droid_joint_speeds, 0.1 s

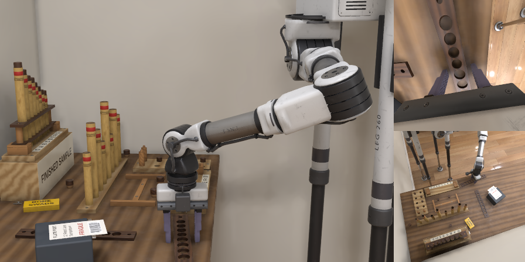R joints -78 89 114 121 104 70 56, 604 125 762, 0 -1 -100, -98 21 0, 54. Torso joints 656. Base. Camera 898 1299 1308, -26 -93 -24, -96 27 -1

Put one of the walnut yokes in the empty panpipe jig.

[0.00, 0.00, 0.00, 0.00, 0.00, 0.00, 0.00, 0.71, 0.000, 0.000, 0.000, 0.00]
